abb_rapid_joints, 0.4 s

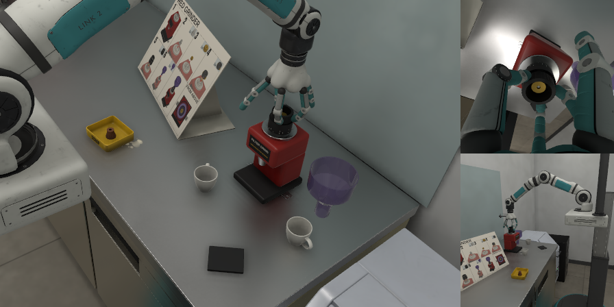R joints -1 57 69 0 54 117, 728 20 240, -1 0 -100, -43 -90 0, 48, tips 0 -30 146, 89 -29 145, 26 22 146, -13 30 146, -94 -30 144. Torso joints 882. Base. Camera -45 -662 975, 50 56 -66, 79 -60 9
MoveAbsJ [-1.5,56.8,69.2,0.3,54.1,116.7], vmax, fine, tool0;
g_MoveTo 48.1;
Set_thumb [0.0,-29.9,146.0];
Set_index [89.3,-28.9,145.4];
Set_middle [26.1,22.0,145.6];
Set_ring [-12.7,29.5,145.7];
Set_little [-93.7,-30.5,143.6];
Set_torso [881.6];
Set_base [0.0,0.0,0.0];

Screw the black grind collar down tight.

MoveAbsJ [-1.3,56.6,69.4,-0.1,53.8,118.3], vmax, fine, tool0;
g_MoveTo 50.4;
Set_thumb [0.0,-31.0,146.0];
Set_index [89.9,-29.2,144.7];
Set_middle [27.3,22.4,145.6];
Set_ring [-12.6,30.6,145.7];
Set_little [-93.5,-30.4,143.7];
